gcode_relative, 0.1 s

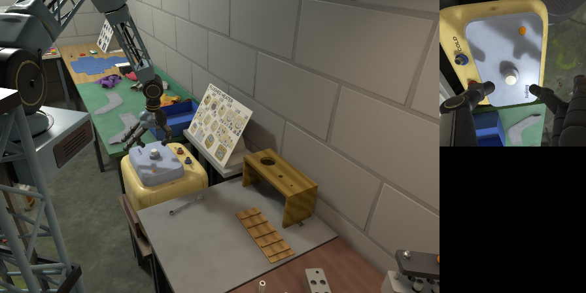R 680 -78 145, 6 13 -99, -54 84 8, 69, tips 0 -49 173, 30 120 161, 0 44 174, -30 121 160. Camera -456 -644 878, 83 19 -52, 23 -97 0

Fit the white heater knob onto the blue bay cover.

G91 G1 X-7.7 Y-5.9 Z14.4 A-0.2 B0.2 C0.0 S87.6
M100 (thumb) 0.0 -2.4 0.0
M100 (middle) 0.0 2.3 0.1
